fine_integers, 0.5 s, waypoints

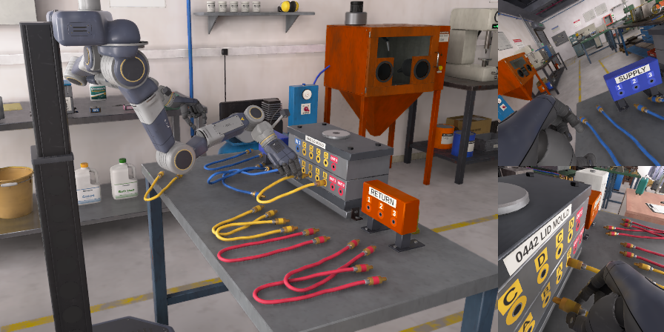R 606 -219 930, 47 0 -88, 0 -100 0, 5, tips 19 32 124, 16 58 126, 7 45 63, -10 43 56, -22 42 51. L 432 262 1017, 37 -20 -91, -93 -16 -34, 19, tips 15 -23 124, 15 -71 125, 6 -44 74, -10 -40 66, -22 -39 60. Base. Camera -145 -1528 1445, 39 87 -31, 91 -40 0
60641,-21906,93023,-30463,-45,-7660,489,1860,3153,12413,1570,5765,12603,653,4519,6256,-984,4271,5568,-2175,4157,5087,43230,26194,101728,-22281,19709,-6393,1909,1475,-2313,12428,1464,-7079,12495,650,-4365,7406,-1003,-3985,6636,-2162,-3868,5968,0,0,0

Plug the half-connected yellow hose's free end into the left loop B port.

60797,-21917,92788,-30458,-55,-7651,0,1884,4359,12115,1770,4482,12166,647,4490,6314,-1002,4246,5616,-2104,4078,5163,43255,26220,101713,-22280,19710,-6385,1973,1471,-2355,12423,1443,-7066,12489,568,-4372,7438,-1007,-3994,6634,-2102,-3944,5895,6,5,-3
